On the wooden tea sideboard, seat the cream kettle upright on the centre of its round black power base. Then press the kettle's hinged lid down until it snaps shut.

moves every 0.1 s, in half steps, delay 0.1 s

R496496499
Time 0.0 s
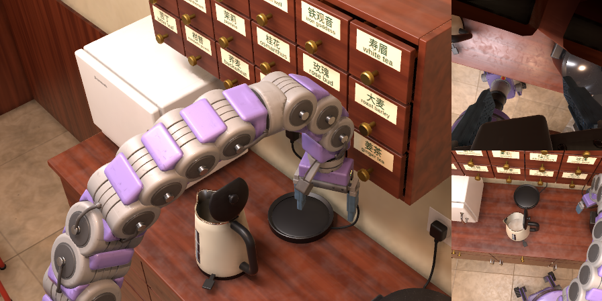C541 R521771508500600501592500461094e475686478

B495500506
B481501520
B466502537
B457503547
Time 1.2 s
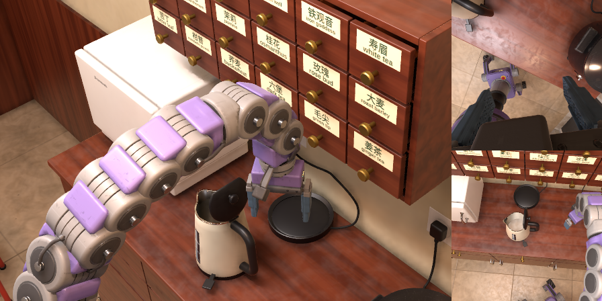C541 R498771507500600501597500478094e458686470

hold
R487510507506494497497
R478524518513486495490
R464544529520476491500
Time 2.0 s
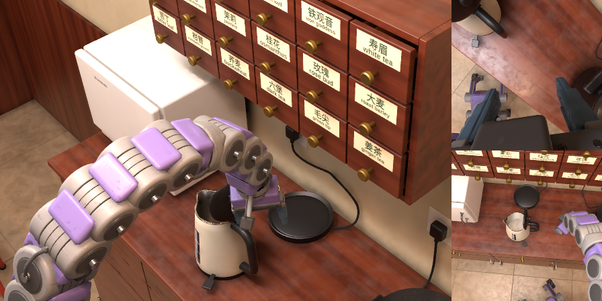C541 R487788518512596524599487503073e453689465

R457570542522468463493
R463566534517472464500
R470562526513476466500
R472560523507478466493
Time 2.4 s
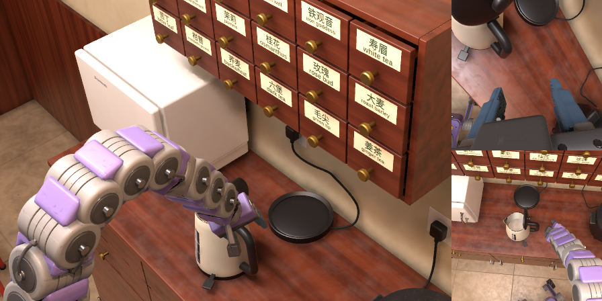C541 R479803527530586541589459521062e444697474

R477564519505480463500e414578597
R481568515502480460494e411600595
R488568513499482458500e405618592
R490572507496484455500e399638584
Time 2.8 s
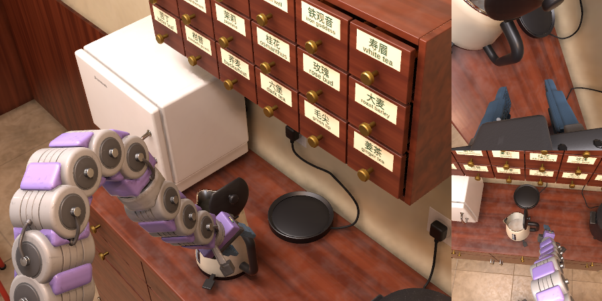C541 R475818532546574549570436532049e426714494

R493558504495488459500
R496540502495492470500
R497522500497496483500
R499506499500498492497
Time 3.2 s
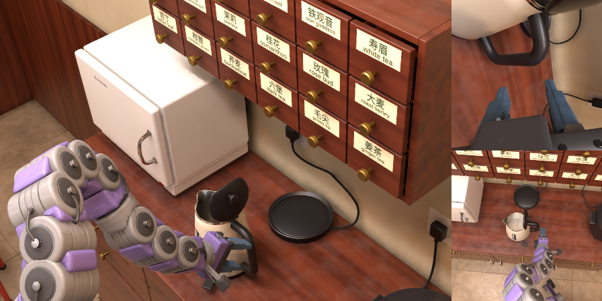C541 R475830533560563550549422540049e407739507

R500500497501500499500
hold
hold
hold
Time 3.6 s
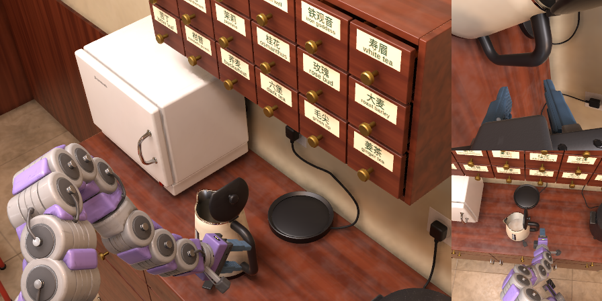C541 R474830533560561551547421539046e405742508

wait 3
R498496496
hold
R500496497
hold
hold
R499504501503500497500
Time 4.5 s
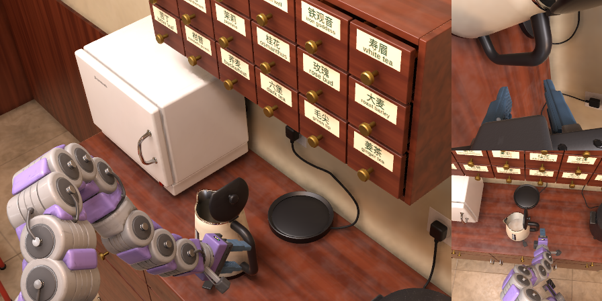C541 R474830533560561551547421539046e404742508

R496512510505500491500
R492520520511500486500
R488526527518500481500
R485532530520500475500e465594522
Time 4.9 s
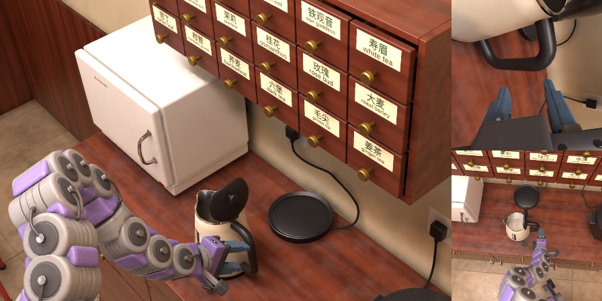C541 R474833535564555553542417536046e400751510

R484534532522500474500
R485534533520500475500
R488532530520500475500
R502524530518500481500
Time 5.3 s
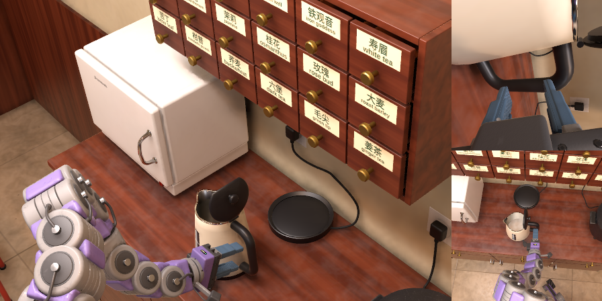C541 R471841543573534560526406522046e394771515

R519518529512500487500
R529512527508498491500
R533504526505498494500
R532502525504498496500
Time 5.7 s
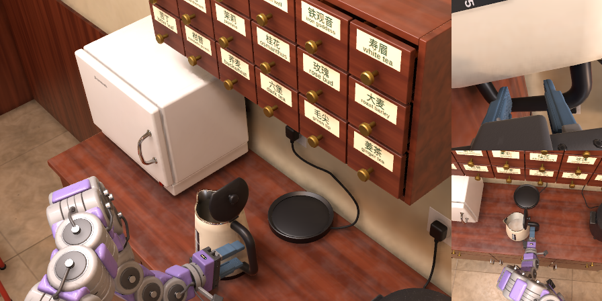C541 R473846550576519562515402513046e401782518

R528502523501498499540
R525502518500500500540
R522500515501500501540
R512500511501498501539
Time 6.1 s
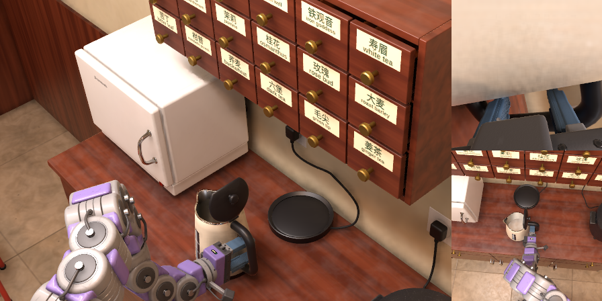C541 R480847555576517562513401511055e410783519

hold
R501494501
R503494500501500501500
hold
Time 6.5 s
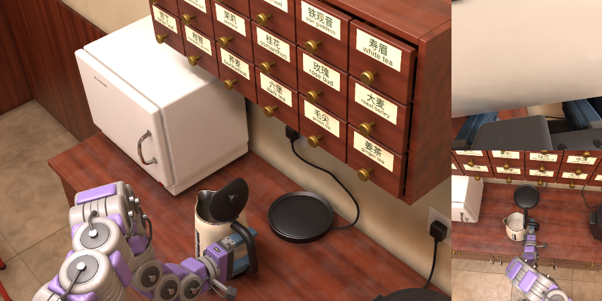C541 R480848557576518563513402512082e413782519

hold
hold
hold
hold
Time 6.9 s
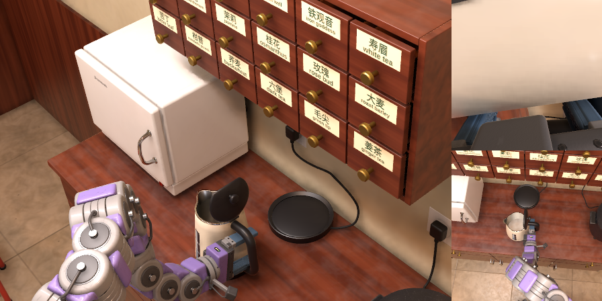C541 R480848557576518563513402512082e413782519

hold
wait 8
R506492500
R504488498504500501500
R501480499506500503500
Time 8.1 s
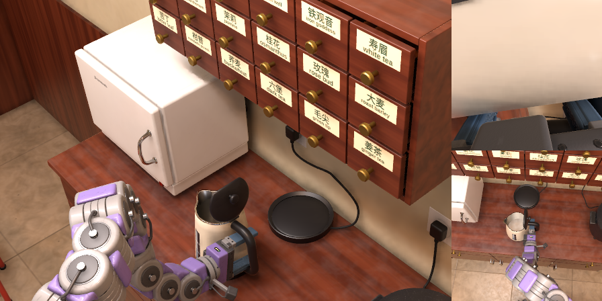C541 R481848557576518563513402512082e413782519

R500464497507500504500
R500450497509500505500
R504440504
R514436511
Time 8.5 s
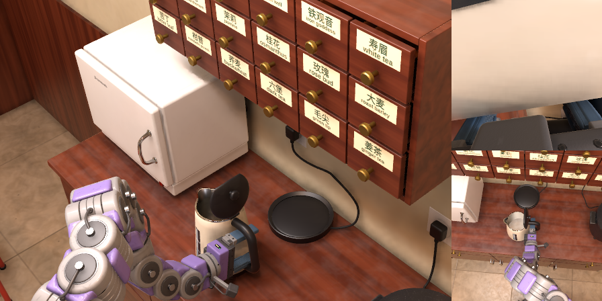C541 R481844557575519563514402512082e411778518

R532442519
R547456525
R563468535
R569474540
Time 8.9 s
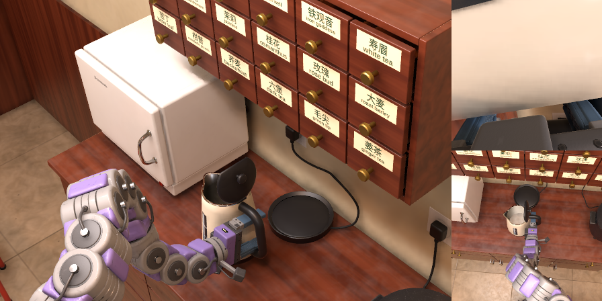C541 R488835561576518563513402513082e416770518

R572480540
R572482540
R570482539
R571478542
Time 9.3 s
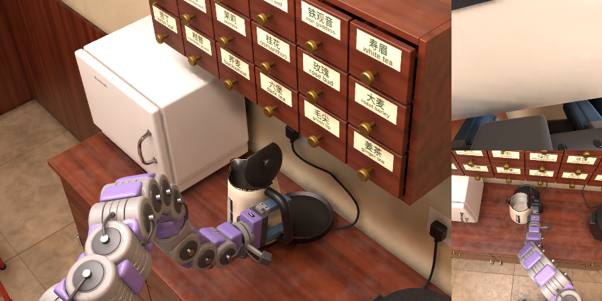C541 R505835571577518562513402512082e435770517

R568476542512496508500
R569476538
R562482536
R553484534
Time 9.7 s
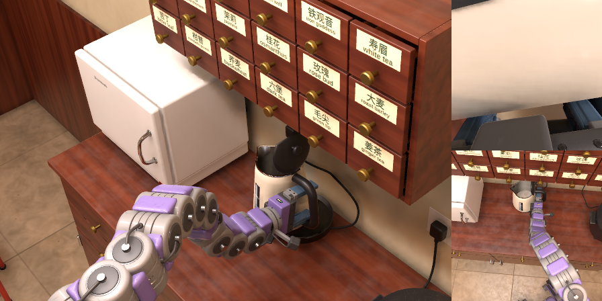C541 R522835581577518561514402511082e453774516

R537490522
R520496511
R510490507
R499494501509496505500
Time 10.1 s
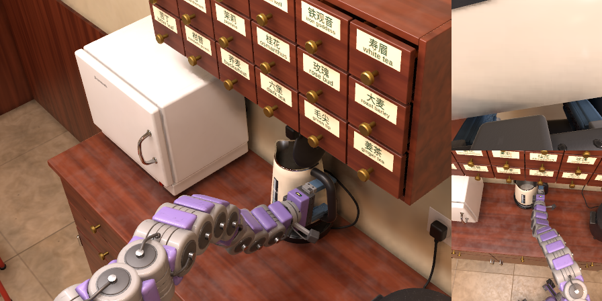C541 R533836587577518562514402511083e461780515

hold
hold
hold
hold
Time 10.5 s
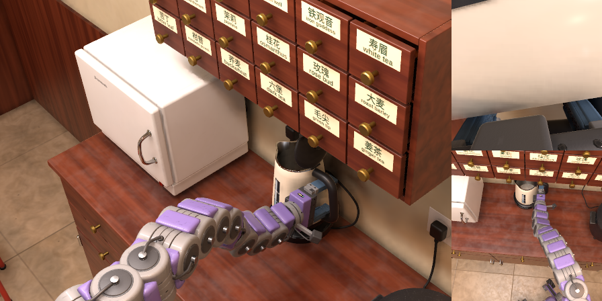C541 R533837587576517563514402511083e462781514

hold
hold
hold
hold
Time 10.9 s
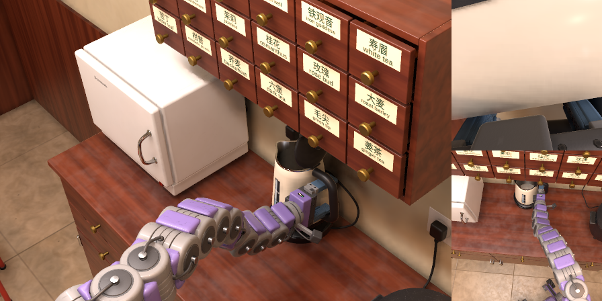C541 R533837587576517563514402511083e462781514

hold
hold
hold
hold
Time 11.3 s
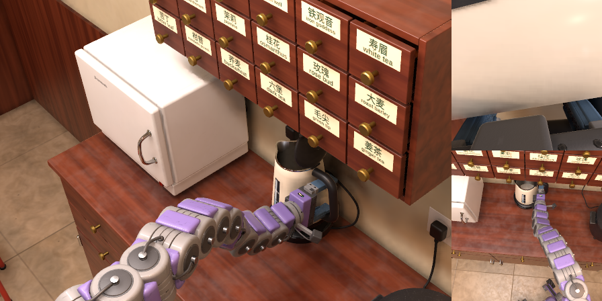C541 R533837588575517563514402511083e462781514

hold
hold
hold
hold
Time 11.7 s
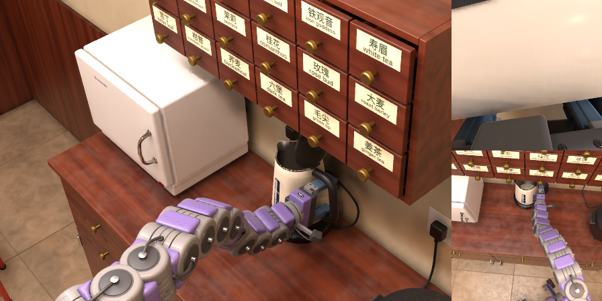C541 R533837588576517563514402511083e462781514

hold
hold
hold
hold
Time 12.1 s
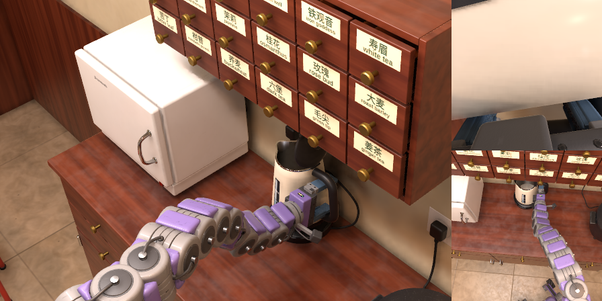C541 R533837588575517563514402511083e462781514

hold
hold
hold
hold
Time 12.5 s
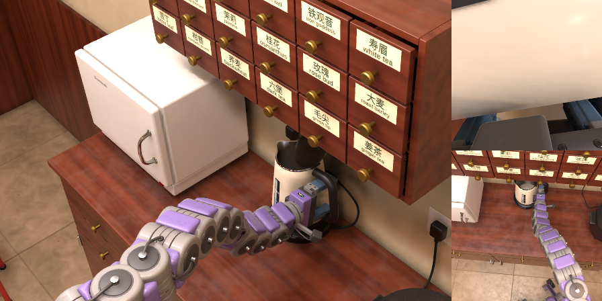C541 R533837588576517563513402511083e462781514

hold
hold
hold
hold
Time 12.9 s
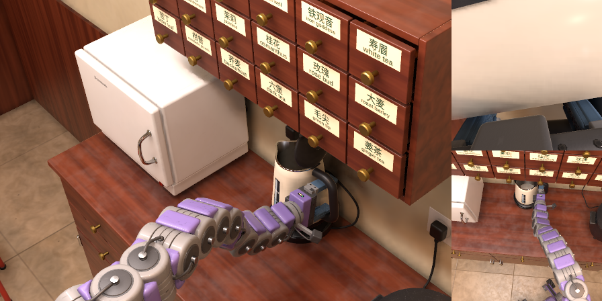C541 R533837588576517563514402511083e462781514

hold
hold
R494496497
R493506496e507524493
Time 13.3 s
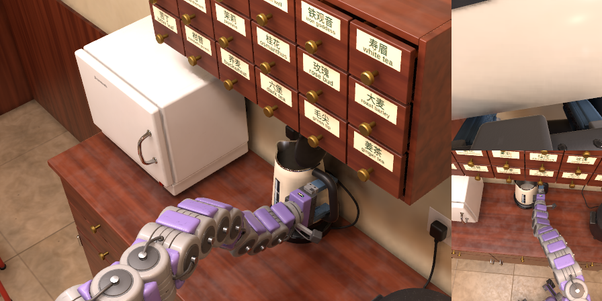C541 R533837588576517563514402511083e462781514

R491512495
R493506496
R496500496510502507500
R497500497
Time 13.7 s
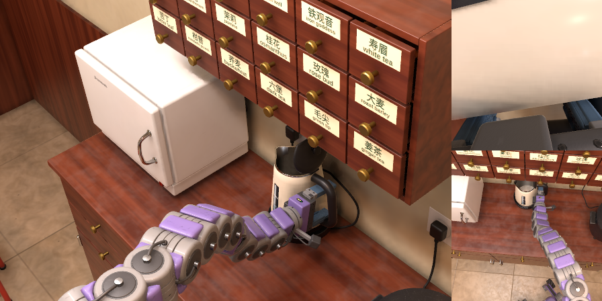C541 R532842587576517563513402511083e462786514

R494500497506500505500
R494502497502498504500
R494502497501498501500
R496506496
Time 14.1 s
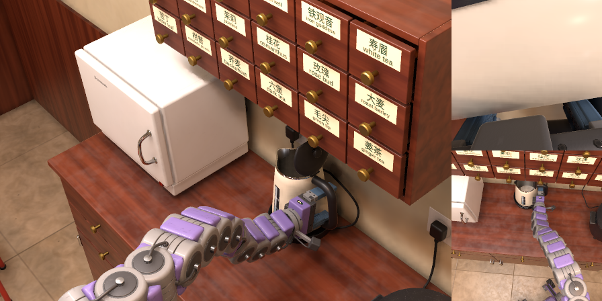C541 R533844587576517562514402511082e462788514

R496508496500500503500
hold
hold
hold
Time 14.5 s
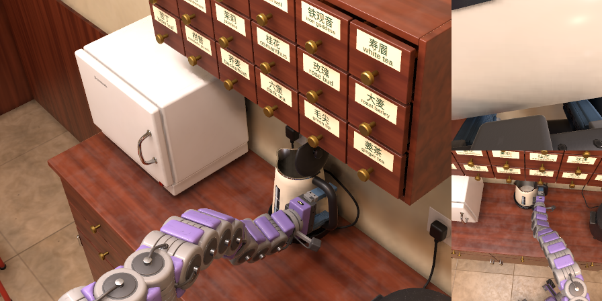C541 R533844587576517562514402510083e463789514

hold
hold
R496502496499498499490
R498500496499498499490
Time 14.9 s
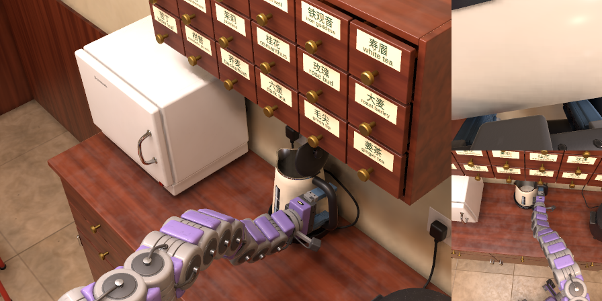C541 R533844587576517562514402510083e463789514

R501496493499498499490
R500494492499496499500
R491490483
R478486474
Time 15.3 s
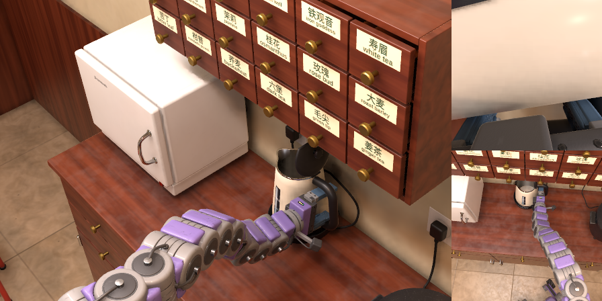C541 R533844587575517564514402511083e464789513

R465484464
R461480460500500500473
R465464464
R475444468499502501500e470440494
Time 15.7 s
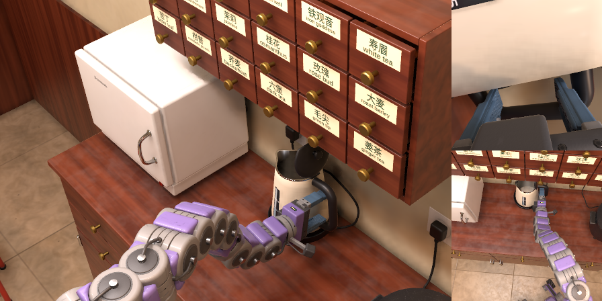C541 R527841580575517564513401511069e460782512

R492420476e476424496
R509402481499500501500e484412496
R515396490497500503500
R517398491
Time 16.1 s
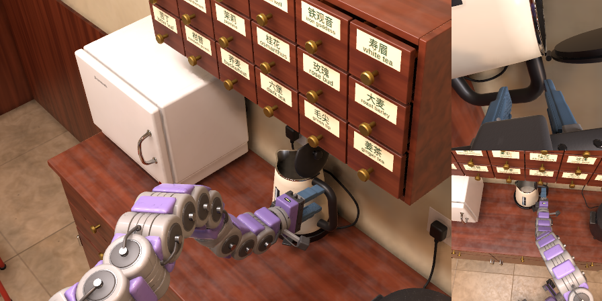C541 R525826574574519564514402512046e454765511

R520400502499502501500
R524410515497502503500
R530416526
R531430529499500501500
